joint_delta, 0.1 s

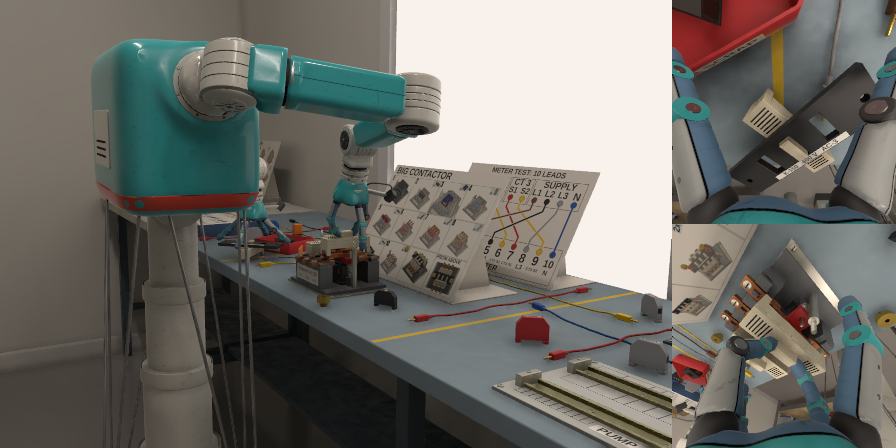R joints 79 32 -85 102 82 -62 -96, 389 -9 133, -1 26 -96, -100 -4 0, 24, tips 0 -19 123, 76 0 122, 0 19 122, -75 0 122. L joints 36 82 -72 118 -114 59 8, 313 407 35, 1 0 -100, 74 -67 1, 126, tips 0 103 102, 102 0 102, 0 -102 102, -102 0 102. Torso joints 539. Base. Camera -297 -1329 381, 44 88 -15, 89 -45 0

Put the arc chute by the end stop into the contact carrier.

R500500500500499500503485t500518490i500500499m500479489r500500500 Lt500500500i500500500m500500499r500500500 B500500500
